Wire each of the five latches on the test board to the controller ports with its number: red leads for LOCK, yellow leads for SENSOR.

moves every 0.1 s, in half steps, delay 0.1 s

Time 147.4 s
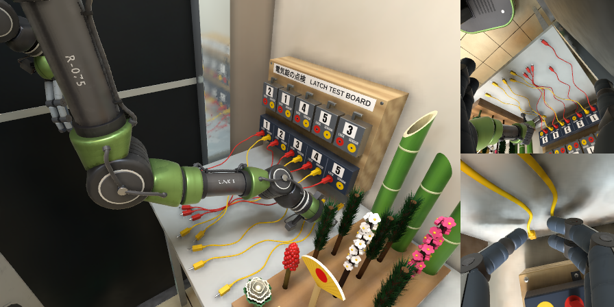C535 R568644381557566550443488581022t500480645i512519647m488519647e453571337 L415566391521597509521486597126t500575645i512426647m488426647e345571334

R465502478
R459500474
R468488481
R485476494501502502500
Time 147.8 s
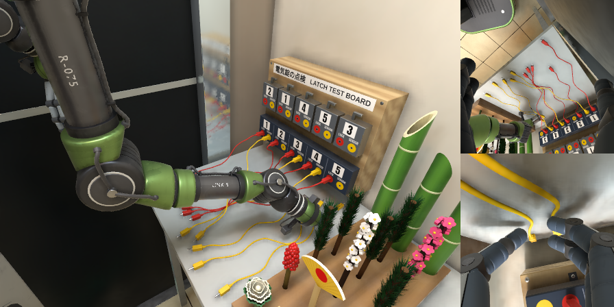C535 R564644379556565550442488581022t500480645i512519647m488519646e449571335 L415566391521597509521486597126t500575645i512426647m488426647e345571334

R505474518508504508500
R520480539514506516500
R528488557519508522500
R529494560520508524500
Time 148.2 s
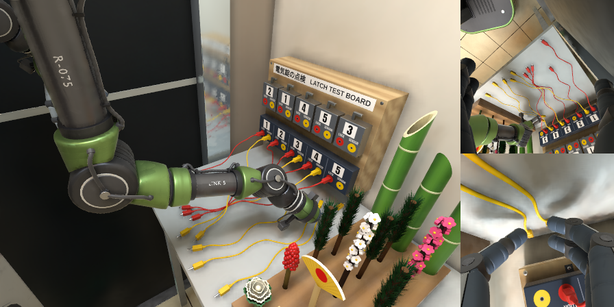C535 R564640380555566552444483581022t500480645i512519647m488519646e448571335 L415566391521597509521486597126t500575645i512426647m488426647e345571334

R521496545516506519500
hold
hold
hold
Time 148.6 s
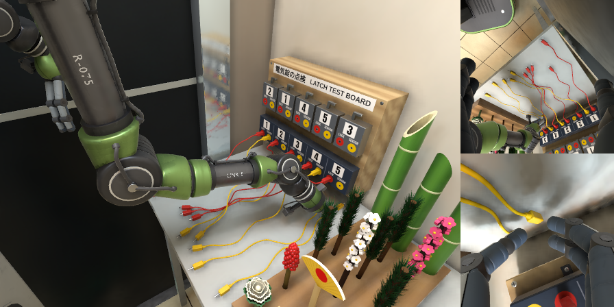C535 R568640389549567556450469581022t500480645i512519647m488519646e456571338 L415566391521597509521487597126t500575645i512426647m488426647e345571334

hold
hold
R510502501500480500500
R518506503500462500500i500499500
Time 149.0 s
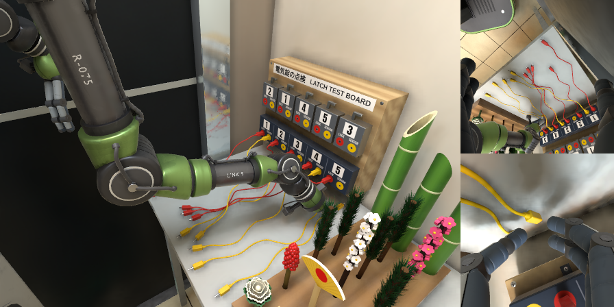C535 R567640389549567556450468581022t500480645i512519647m488519646e456571338 L415566391521597509521486597126t500575645i512426647m488426647e345571334

R520510503500464500500t500504499i500497499m500497499
R514514502501476498500t500503500i500497500m500497500
R506518502t500506498i500495499m500495499
R500516500500496500500t500514494i500489496m500489496
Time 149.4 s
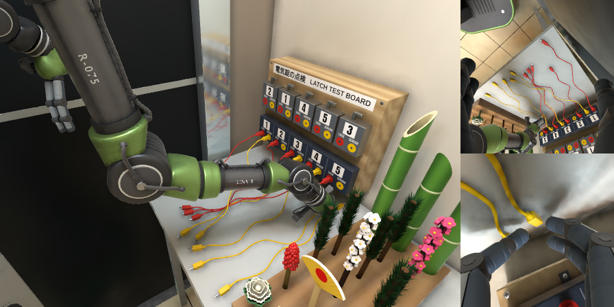C535 R570642390537567565435469570017t500483645i512517646m488517646e462570340 L415566391521597509521486597126t500575645i512426647m488426647e345571334

R498512499t500503501i500496501m500496501
R496508499i500498501
Rt500493503i500504501m500500502
R498502499t500495501i500503500m500496500
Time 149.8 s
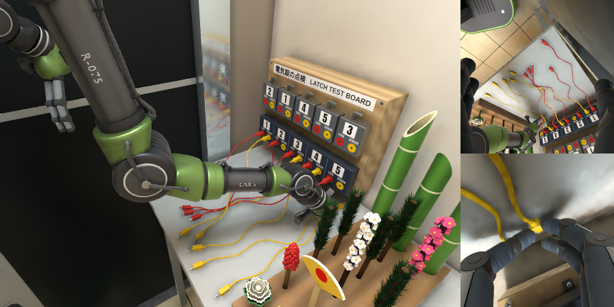C535 R570644390537567565435469569008t500488645i512513647m488512646e462570340 L415566391521597509521486597126t500575645i512426647m488426647e345571333

Rm500495500
Rm500495500
Rm500495500
Rt500507498i500493498m500494497
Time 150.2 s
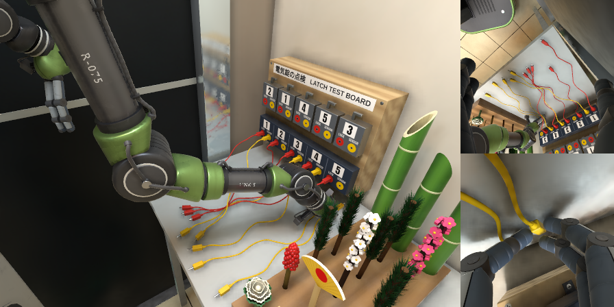C535 R570645390537567565435469569008t500486644i512515646m488508647e463570340 L415566391521597509521486597126t500575645i512426647m488426647e345571334

Rt500521489i500482492m500484491
Rt500532480i500473486m500476485
Ri500472485
Rt500523486i500473486m500484490
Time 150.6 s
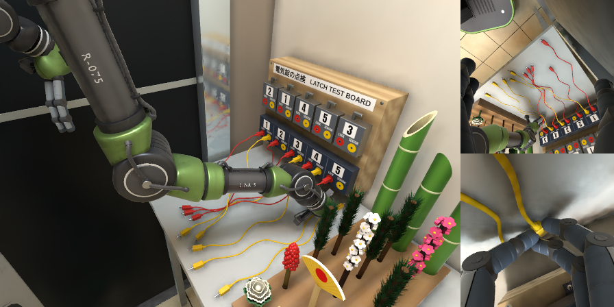C535 R570645390536567565435469569000t500494641i512513646m488498642e463570340 L415566391521597509521486597126t500575645i512426647m488426647e345571334

Rt500517491i500476489m500489494
Rt500512495i500481492m500494497
Rt500506498i500485494m500498499
Rt500507497
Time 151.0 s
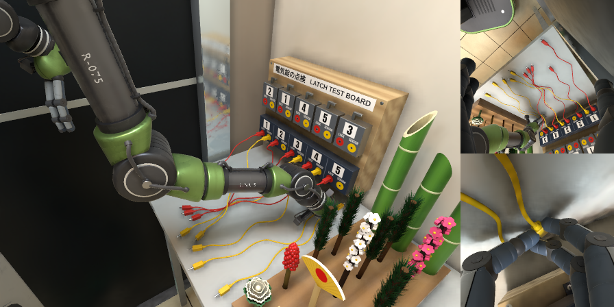C535 R570645390536567565435469569000t500493642i512513646m488497642e463570340 L415566391521597509521486597126t500575645i512426647m488426647e345571334

Rt500509496m500496498
hold
R499496498
R492486492500506500500
R486474484500516500500
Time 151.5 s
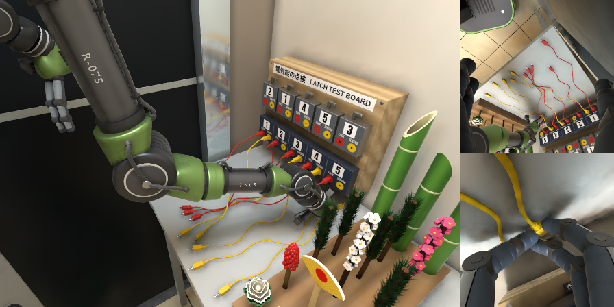C535 R570645390536567565435469569000t500492642i512513646m488498643e463570340 L415566391521597509521486597126t500575645i512426647m488426647e345571334

R475464468500536500500
R469456454500556500500
R462448442500566500500
R457442436501564498500t500512494i500482492m500493496
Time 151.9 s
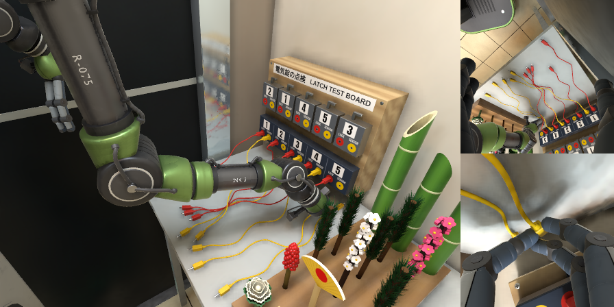C535 R567640386547567557449468580000t500492642i512513646m488498643e455571338 L415566391521597509521486597126t500575645i512426647m488426647e345571333

R451432437501546498500t500517491i500481492m500490495
R443426445t500521488i500479490m500488493
R440422477500508500500t500523485i500476488m500486491
R438424514500502500500t500525483i500473486m500484489
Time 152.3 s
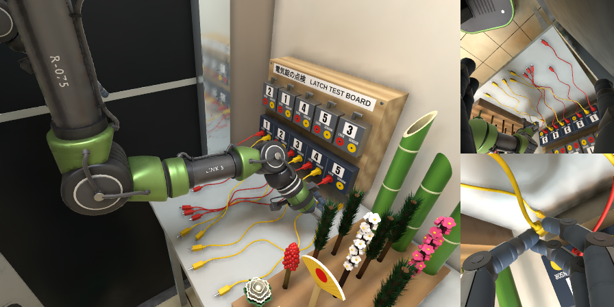C535 R560629375563567540475469592000t500494642i512513646m488497642e443571332 L415566391521597509521487597126t500575645i512426647m488426647e345571334

R437430555t500526483i500471485m500483489
R434440583t500525483
R428458605502500501500
R425476614
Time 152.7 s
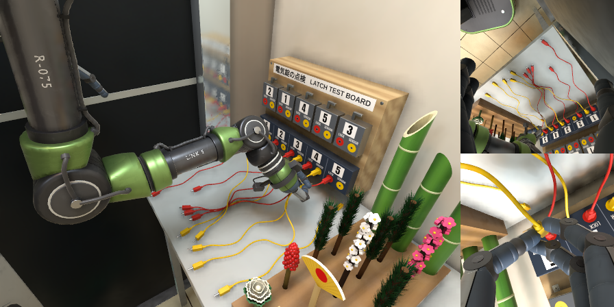C535 R548616381563567539476469592000t500495641i512514646m488496641e437570327 L415566391521597509521486597126t500575645i512426647m488426647e345571334

R422486620503498503500
R420492619503498503500
R420494617503498503500
R428498613503498503500
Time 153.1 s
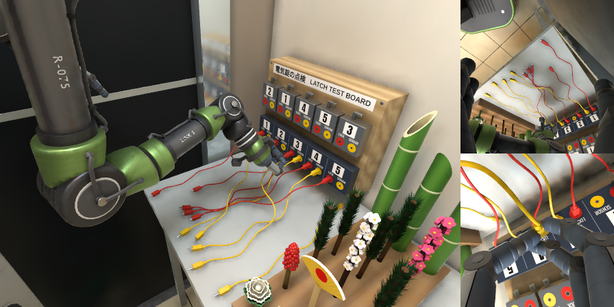C535 R535613401563567540476468592000t500495641i512514646m488496641e443570327 L415566391521597509521486597126t500575645i512426647m488426647e345571334

R457510596
R490522574
R523534552502500501500
R538538537t500520488i500474488m500488493
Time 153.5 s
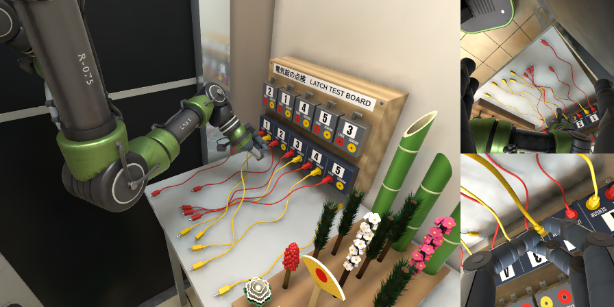C535 R526614419562567541476467591000t500495641i512514646m488496641e450571335 L415566391521597509521486597126t500575645i512426647m488426647e345571334

R532528521502500501500t500515492i500478490m500492495
Rt500511495i500482492m500495497
R504502501t500511495m500495497
Rt500508497i500485494m500497499
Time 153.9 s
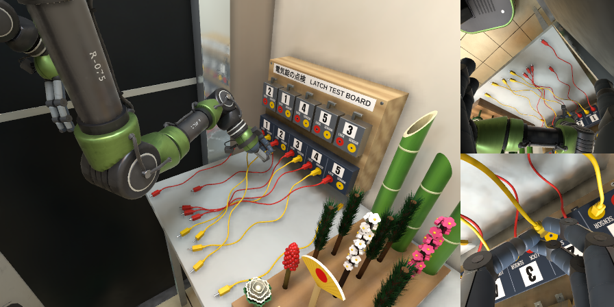C535 R531620424562567541477466591000t500494642i512514646m488497642e453571341 L415566391521597509521486597126t500575645i512426647m488426647e345571333

Rt500509496
R501498498500498500500m500496498
R512496503499492502500
R523496508497484503500
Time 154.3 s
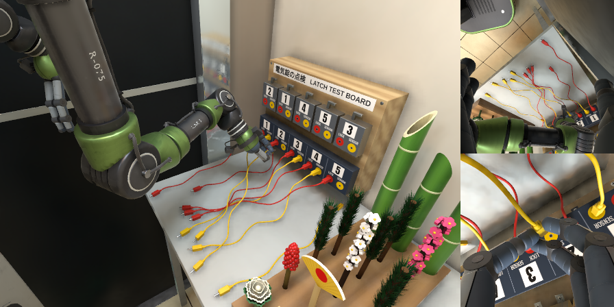C535 R531619424562567541476466591000t500493642i512514646m488498643e453571341 L415566391521597509521486597126t500575645i512426647m488426647e345571333

R530494512497482503500
R530496512497486503500
R524496511
R516498509
